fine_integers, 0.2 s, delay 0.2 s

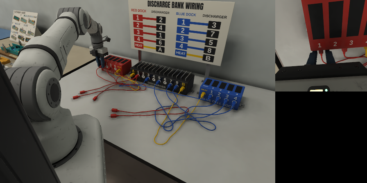R 793 -146 812, 0 0 -100, -71 -70 0, 23. Base. Camera -309 -173 1316, 82 -15 -56, -21 -98 -4
79318,-14568,81160,-28939,12134,47,2322,0,0,0

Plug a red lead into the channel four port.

79161,-14390,82106,-28940,12138,69,2591,-17,-1,0
